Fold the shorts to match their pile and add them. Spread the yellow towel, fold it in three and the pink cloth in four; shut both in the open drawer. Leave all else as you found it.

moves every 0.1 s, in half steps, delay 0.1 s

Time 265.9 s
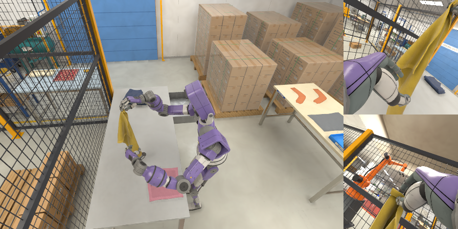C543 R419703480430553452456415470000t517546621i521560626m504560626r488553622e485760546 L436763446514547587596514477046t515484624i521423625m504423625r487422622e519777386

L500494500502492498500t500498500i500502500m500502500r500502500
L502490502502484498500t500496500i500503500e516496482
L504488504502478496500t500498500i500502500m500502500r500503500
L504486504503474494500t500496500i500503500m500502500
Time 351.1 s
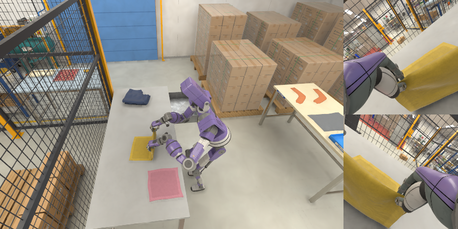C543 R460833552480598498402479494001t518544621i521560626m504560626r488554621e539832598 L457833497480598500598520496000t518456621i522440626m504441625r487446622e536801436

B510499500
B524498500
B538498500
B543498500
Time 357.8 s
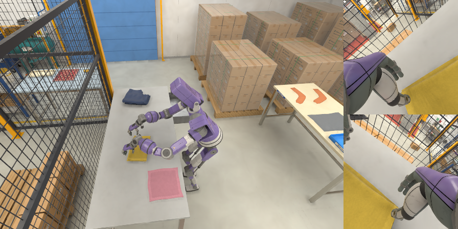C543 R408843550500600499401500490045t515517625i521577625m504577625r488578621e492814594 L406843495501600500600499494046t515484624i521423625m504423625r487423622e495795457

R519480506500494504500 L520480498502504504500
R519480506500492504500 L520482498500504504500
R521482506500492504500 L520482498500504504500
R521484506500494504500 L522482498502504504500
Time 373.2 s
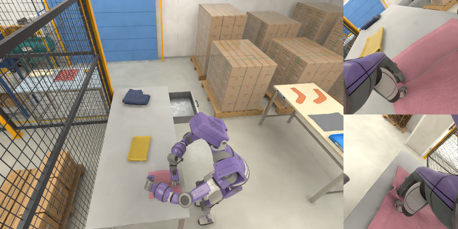C543 R511862434500600500512500401016t516535622i521565624m504569624r488567621e543822520 L463862428500600500512500401016t516465621i521436624m504431624r487434622e527801371

Rt500495501r500497500 Lm500501501r500503500
Rt500496501i500501500 L500508498t499504501r500503500
R500508502t500496501i500501501m500499500r500498500
Lt500503501
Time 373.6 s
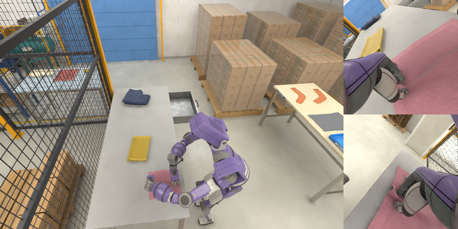C543 R511862434499600499512499401019t515532623i521565624m504568625r488563621e543822520 L463862428500600501512501401020t515469623i521437624m504432625r488438622e527801371

Rt500496501r500501500 Lt500503501i500498501r500499500
R500506502t500494501i500503500m500501500r500504500 Lt500505501i500496501m500499501r500495500
Rt500492502i500505501m500502501r500507500 Lt500506501i500494501m500498501r500492500
Rm500503501r500507500 L500508498r500493500
Rt500493501i500505501 Lt499506501i501494501m500497501
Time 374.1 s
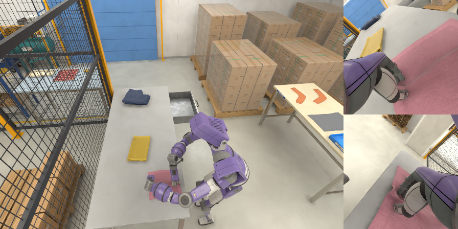C543 R511862434500600499512500401024t515528624i521567625m504568625r488567621e543822520 L463862428500600501512501401025t516473624i521434625m504432625r487432622e527801371

Rt500494501 L500506498i501494501
Rt500494500i500504500m500502500 Lt499505501m500497501
Rt500496501i500502501m500501501r500498500 Lt500502500i500497500m500499500r500501500
R500506502r500499500 L500508500
Rt500504500i500498500m500499500r500494500 Lt500501500
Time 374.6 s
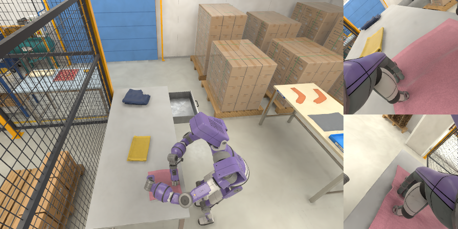C543 R511862434500600500512500401030t515524624i521570625m504570625r488570621e543822520 L463862428500600500512500401031t515476624i521430625m504431625r487430622e527800371

Rt501511498i500494498m500497499r500494500 L500506500t500498500i500499500r500503500
Rt501512497i500493498m500496499 Lt501491499i500504500m500501500r500505500
Rt501506498i500496499m500498499 Lt501484496i500508498m500503499
R500506502t500501500i500499500m500499500r500498500 Lt502481495i500510498m500505499
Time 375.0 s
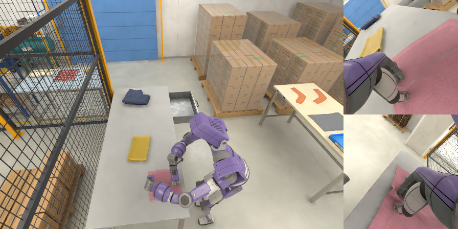C543 R511862434500600500512500401018t515532623i521565624m504567625r488564621e543822520 L463862428500600500512500401029t515474624i521431625m504431625r487433622e527800371

Rt500502500i500498500m500499500 Lt501482494i499510497m500506498r500502500
R500506502t500504500 L500506500t501490497i499507499m500505500r500502500
Rt500503500m500499500r500499500 Lt500497499i500504499r500503500
Rt500500501m500499500r500498500 L500506498t500503502i500502500m500501501r500503500
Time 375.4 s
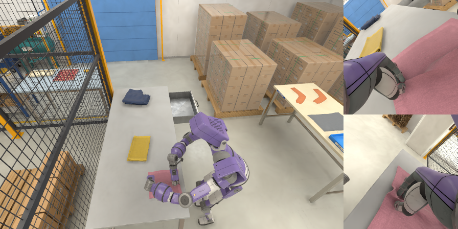C543 R511862434500600500512500401013t516535622i521563624m504565624r488562621e543822520 L463862428500600500512500401004t516457620i520439623m504437623r488437622e527801371

R500508502t500497501i500500501m500499501 L500508498t499505503i500500501r500503500
Lt499506503
Rr500499500 Lt499506502i500499501m500499501
R500508502m500499500r500498500 Lt499508502i500498501r500498500
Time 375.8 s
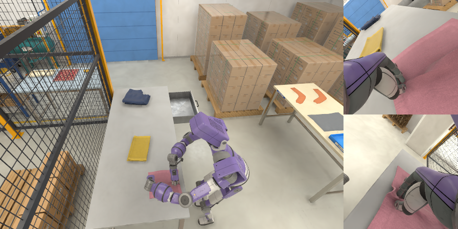C543 R511862434499600499512499401012t516536623i521562625m504564625r488560621e543822520 L463862428500600500512501401005t516459621i521440624m504438624r488440622e527801371

Rt500502500i500498500m500498500 Lt499509502i500497501m500499501r500497500
R500506502t500504499i500497499 Lt499507502r500498500
Rt501511497i500493498m500496499 L500508498t500504502i500498501m500498501r500503500
Rt502515495i500490497m500495499r500499500 Lt500497500i500502500m500501500
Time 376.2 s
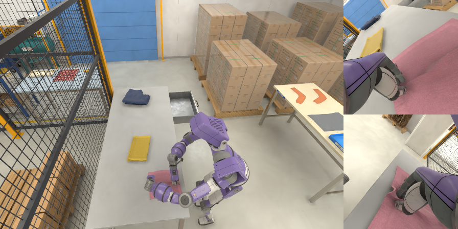C543 R511862434500600499512499401010t515536623i521561625m504563625r488559621e543822520 L463862428500600500512501401009t516463622i520440624m504438624r488438621e527801371

Rt501512496i500492498m500496499 Lt501490497i500506498m500502499
R500506502t501508497i499494498r500498500 L500508498t501488496i500507498m500503499r500502500
Rt500505499i499495499r500498500 L500506498t501492498i500505499
R500508502t500503499i500496499m500499500 Lt500494498i500504499m500502500
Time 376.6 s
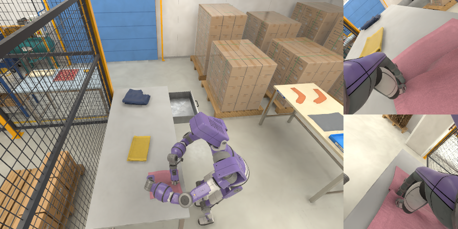C543 R511862434500600499512500401002t516541622i521559624m504559624r488557622e543822520 L463862428500600500512500401003t516458622i521442624m504439624r488442622e527801371

Rt501505499i500495499 Lt501491497i500507498m500503500r500501500
Rm500498500r500499500 L500508500r500502500
Rt501513495i499491497m500496499 Lt502485493i499511496m500505498
R500506502t502516493i499488496m500495498r500498500 Lt502484493i499512496m500505498r500502500
Rt503523489i499484494m500493497 Lt503478489i499515494m500507497
Rt503523489
R500508502t504524488i499483493 Lt503478489i500516493r500501500
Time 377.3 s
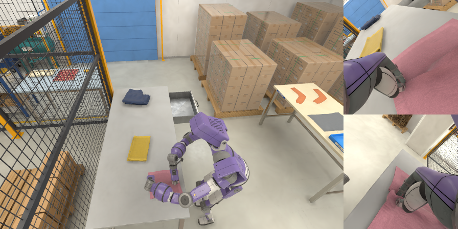C543 R511862434500600499512499401000t515542622i521558625m504556624r488555622e543822520 L463862428500600500512500401000t516455621i520442625m504443623r488445622e527801371

Rm501493498r500499500 Lm501506498
Rt504524488 Lm501506498r500501500
R500506502i500482493r500499500 Lt503486493i498514495r500501500
Rt504525488m500493497r500499500
Li498515494
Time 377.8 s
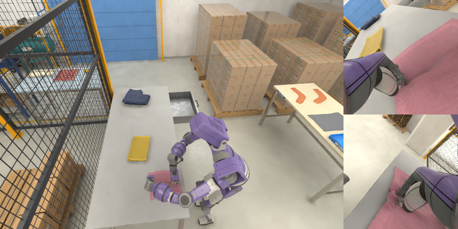C543 R511862434500600499513499401000t514542622i519558625m504556624r488554622e543822520 L463862428500600500512500401000t515448618i522445624m504446623r488446621e527801371

Rm500493497r500499500 L498508498t504485492m500504499r500501500
Ri501481492m501492497
R498508500r500499500 Li497516493m500505498
Lt503485492r500501500
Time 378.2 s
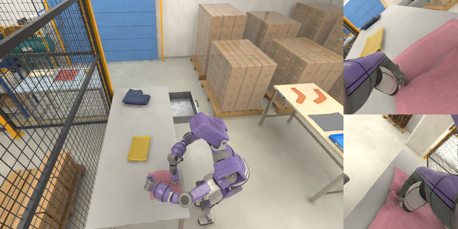C543 R511862434500600499512499401000t515543622i519558625m504556624r488553622e543822520 L463862428500600500512500401000t515447619i523445624m504447623r488448621e527801371

Rt504526487r500499500
hold
R502508502 Lt504484491
L500506498
L500504498
L498502498
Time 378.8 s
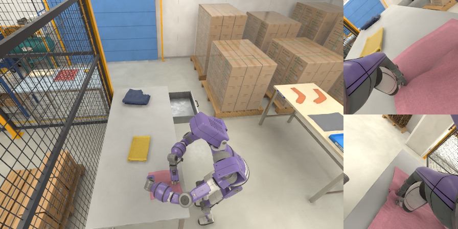C543 R511862434499600499512499401000t515542622i520557625m505556624r488552622e543822520 L463862428500600500512500401000t514447619i522445624m504447623r488449621e527801371

R500506502 L498500498
L500498500t503488494i498514494m501504499
R500506500 L500496500t502500501i499507498m500500501r500497500
L498496500t501512505i499501500m500497502r500495500
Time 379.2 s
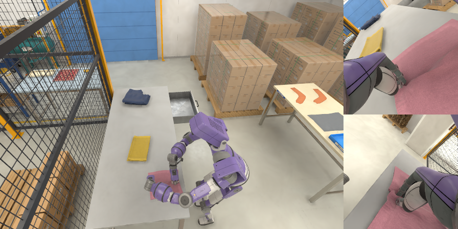C543 R511862434500600499512500401000t515543622i520558625m505556624r488552622e543822520 L463862428500600500512500401000t515448619i521444625m504447623r488448621e527800371

R500504500 L498496500t500515505i500499501m500496502r500495500
L500496500i499500500
L500494500t500509502
R500502500 Lt500506501i500499500m500498500r500498500
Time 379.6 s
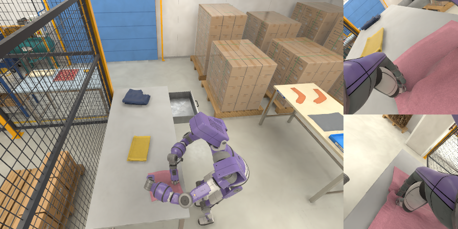C543 R511862434500600500512500401000t515542622i520557625m505556624r488552622e543822520 L463861428500600500512500401003t515461624i521443626m504444625r488443621e527800370

L500496500t500503501m500499500r500499500
L500496500t500503500i500497500m500497500r500497500
L500494500t500499500i500499500m500499500r500499500
R500502500 L500496500t500505500i500494500m500494500r500494500
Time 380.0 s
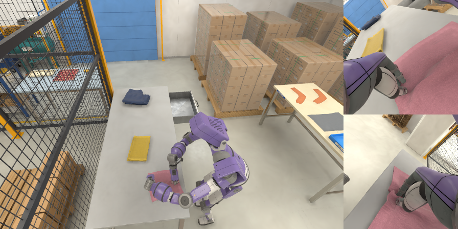C543 R511862434500600500512500401000t515542622i520557625m505556624r488552622e543822520 L463860428500600500512500401009t515466625i521442626m504442625r488441621e527800370

R500500500 L500496500t501500500i500499500m500499500r500499500
Lt500505500i500495500m500495500r500495500
L500498500t500509500i500491500m500491500r500491500
Lt500513500i500487500m500487500r500490500
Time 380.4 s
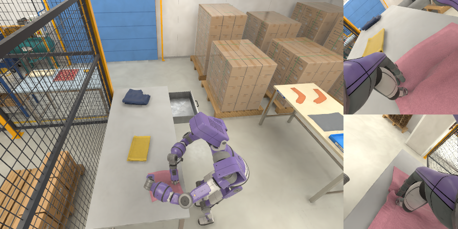C543 R511862434500600500512500401000t515543622i520558625m505556624r488552622e543822520 L463859428500600500512500401016t515469625i521437626m504437625r488437621e527799369

Lr500490500
L500500500
Lr500497500
Lt500499500i500502500m500502500r500501500
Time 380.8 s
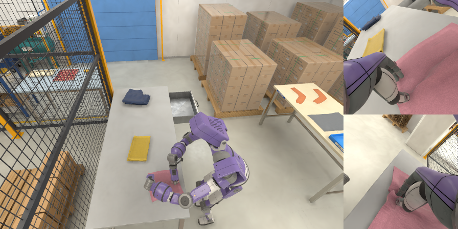C543 R511862434500600500512500401000t515543622i520558625m505556624r488552622e543822520 L463858428500600500512500401040t515480625i521426626m504426625r488425621e527799369

L500498496500498500500t500503500i500498500m500498500r500498500
L503496494t500500499i500501500m500501500r500501500
L503496492500496500500t500505500i500495500m500495500r500495500
L503496492500496500500t501500500i500500499m500499500r500500501
L501498492500496500500t500506500i500494500m500494500r500494500
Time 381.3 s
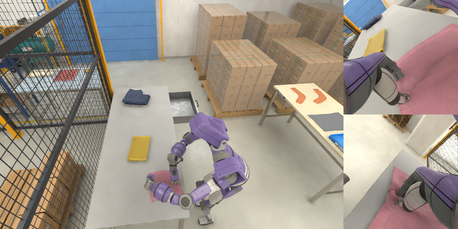C543 R511862434500600500512500401000t515543622i520558625m505556624r488552622e543822520 L463858427500600500514500401041t515481624i521425626m504425626r488424621e527799368

L503498492500496500500t500501500i500499500m500500499r500499500
L503500492500496500500t500505500i500495500m500496500r500495500
L501504494m500497500
L500506498
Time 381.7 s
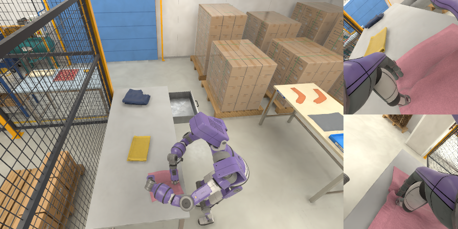C543 R511862434500600500512500401000t515543622i520557625m505556624r488552622e543822520 L464857425500600500517500401049t515485625i521421625m504422625r488420622e529800365

L500508500
L500510500
L500512500
L500512500
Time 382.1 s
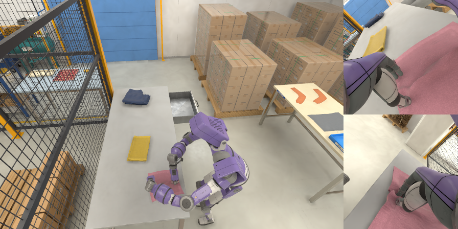C543 R511862434500600500512500401000t515543622i520557625m505556624r488552622e543822520 L464859425500600500517500402054t515488625i521419625m504419625r488418622e529800366

L500512500
L500510500
L500510500
L500508500
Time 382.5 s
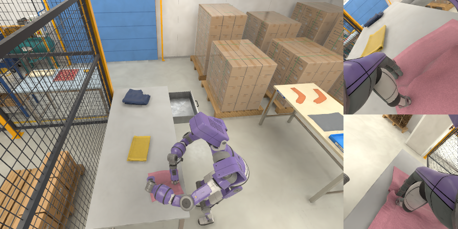C543 R511862434500600500512500401000t515542622i520557625m505556624r488552622e543822520 L464861424500600500517500402054t515488625i521419625m504419625r488418622e529801367

hold
R500500500 L500500500
hold
hold
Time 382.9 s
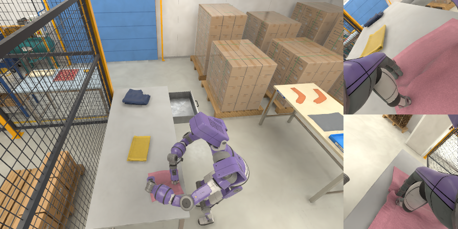C543 R511862434500600500512500401000t515542622i520557625m505556624r488552622e543822520 L464862424500600500517500402054t515488625i521419625m504419625r488418622e529801367

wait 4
L500502500502502500500
L500504500504504500500
L500504500506504501500m500499500
L500504498504504500500t500497500i500501500m499500500r500504500
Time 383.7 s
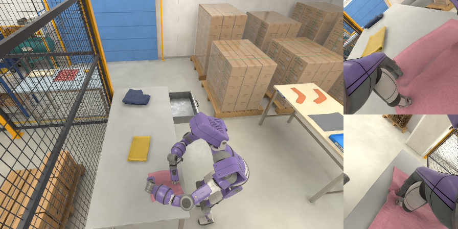C543 R511862434500600500512500401000t515543622i520557625m505556624r488552622e543822520 L464862425499600502516502401055t516488625i521419625m504419625r488418622e529802367

Lt500490499i500505500m500502500r500506500
L500506500t500482498i500509500m500505500
Lt501479497i500511499m501507499r500504500
L500504500t501482497i500511499m500508499r500505500
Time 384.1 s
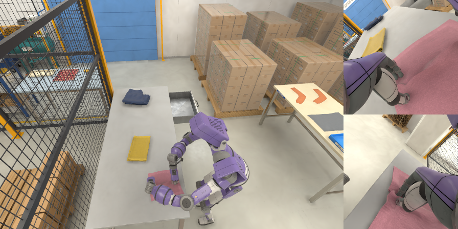C543 R511862434500600500512500401000t515543622i520557625m505556624r488552622e543822520 L464862425499600503514503401039t515477623i521425625m504422625r488423622e529802367

Lt501491499m500507500r500507500
Lt500498500m500504500
Lt499506501i500499500m500500501r500501500
Lt499512502i500495501m500497501r500496500
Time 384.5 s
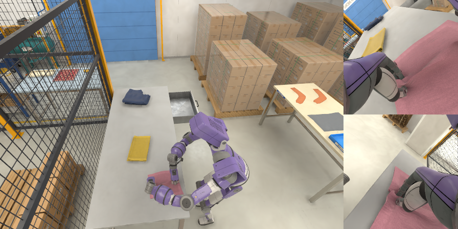C543 R511862434500600500512500401000t515543622i520557625m505556624r488552622e543822520 L464862425499600503514503401020t516465622i521433624m504429624r488430622e529802367

Lt499515502i500493501m500496501r500495500
Lt499513502i500493501m500496501
L500504500t500511501i500495500m500496500
Lt500508501i500496500m500497500
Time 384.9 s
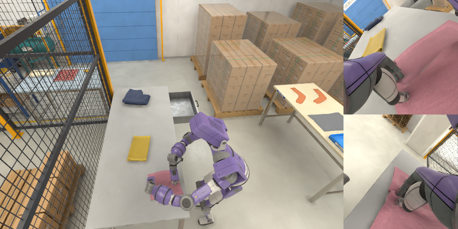C543 R511862434500600500512500401000t515543622i520557625m505556624r488552622e543822520 L464862425499600503514503401038t515478624i521426625m504426625r488425622e529802367

Lt500507501i500498500
Lt500500501r500503500
Lt501488498i500506499m500503499r500504500
Lt502476495i500513498m500507499
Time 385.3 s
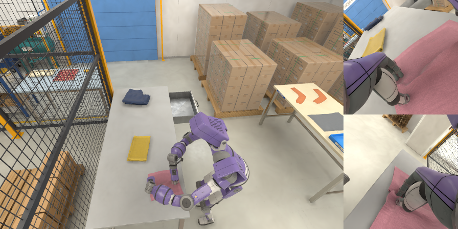C543 R511862434500600500512500401000t515542622i520557625m505556624r488552622e543822520 L464862425499600503514503401043t515482624i521424625m504424625r488427622e529802367

Lt503469491i499517497m500509498
Lt503476492i499515497m500509499r500503500
Lt501488496m500507499r500506500
L500502498t499500501i500505499m500503500r500507500
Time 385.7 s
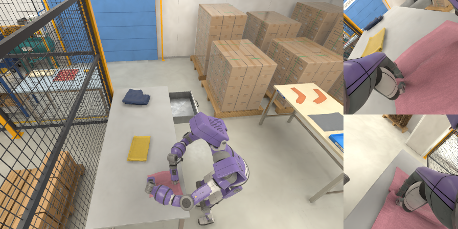C543 R511862434500600500512500401000t515542622i520557625m505556624r488552622e543822520 L464862425499600503514503401005t517456618i520437623m504434623r488430622e529802367

Lt499504503i500502500m500501501r500506500
L500504498t499507503i501501500r500504500
Lt499507503i501500501
Lt499506502r500502500
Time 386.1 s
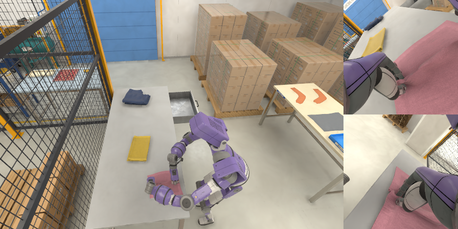C543 R511862434500600500512500401000t515542622i520557625m505556624r488552622e543822520 L464862425499600503514504401009t516461621i521437624m504436624r488437622e529802367

Lt499505502i500499501m500499501
L500506500t499505501
Lt499506501i500498500m500498501r500498500
Lt499509502i500496501m500496501r500494500
L500504498t500510502i500495501r500493500
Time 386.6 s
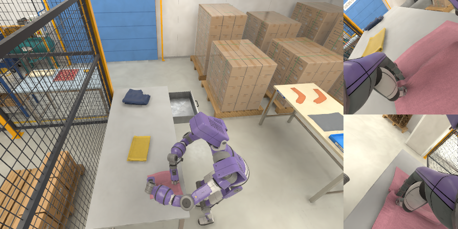C543 R511862434500600500512500401000t515542622i520557625m505556624r488552622e543822520 L464862425499600504514504401014t515465623i521437624m504436624r488438622e529802368

Lt500510502i500495501m500496501
Lt500509501i500496500m500497501
Lt500508501i500497500m500497501
Lt500508501
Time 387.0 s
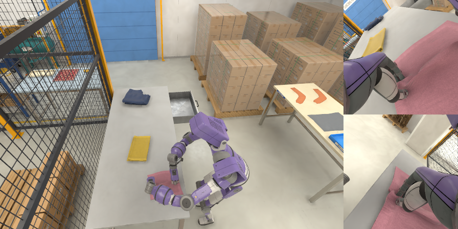C543 R511862434500600500512500401000t515542622i520557625m505556624r488552622e543822520 L464862425499600503514503401025t515472624i521432625m504432625r488431622e529802367

Lt500503501m500499501r500503499
L502504498t501493499i500503500m500502500r500505499
Lt502481495i500510498m500505498
Lt503472490i500515496m500509497
L500504500t503474490i499515495m500509497r500502500
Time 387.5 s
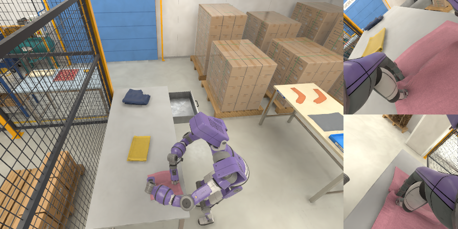C543 R511862434500600500512500401000t515542622i520557625m505556624r488552622e543822520 L464862424499600503514503401018t516467623i521435625m504434625r488436621e529802367

Lt502484493r500503500
L500502500t501488495i499510497m500504500
L500504500t501491497i500509498m500503500r500503500
Lt500495498i500507498m500502500
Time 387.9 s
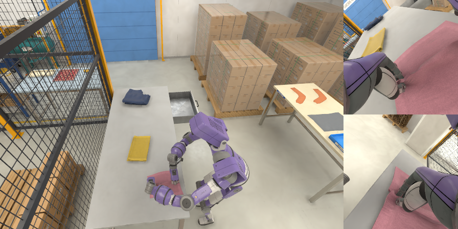C543 R511862434500600500512500401000t515542622i520557625m505556624r488552622e543822520 L464862424499600503514503401003t516457620i520439624m504440623r488439621e529802367

Lt500498500i500505499m500501500r500503500
L500506500
Lt500496499i500506499m500502500
Lt501489496i500509497m500504499
L500504500t502480491i500514495m501506498
Lt502479490i500515494m501507498
Lt502479490i499516494r500501500
hold
Lt502479489m500507497r500502500
L500506500t502478489i500517494
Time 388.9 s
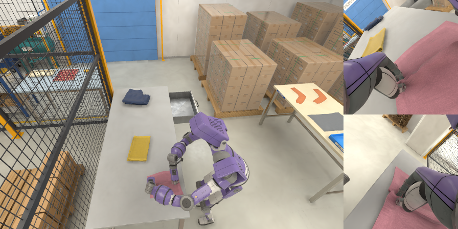C543 R511862434500600500512500401000t515542622i520557625m505556624r488552622e543822520 L464862425499600503514504401002t516457621i520440624m504441624r488443621e529802367

hold
Lm500507497
Lm500508497
L502504498
Lt502477489
Lr500501500
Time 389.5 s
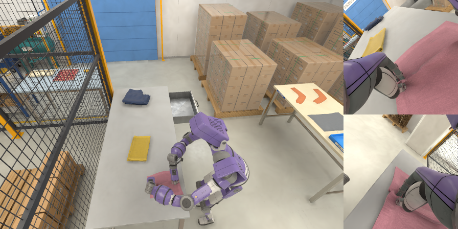C543 R511862434500600500512500401000t515543622i520557625m505556624r488552622e543822520 L464862425499600504514504401001t517457621i522440625m504442624r488444621e529802367

Li498517493
Li498518493
Lm501508497
hold
L500504500
R500494500 L500498500
R500488500 L498492500
R498480500 L498484500500502500500t503476488
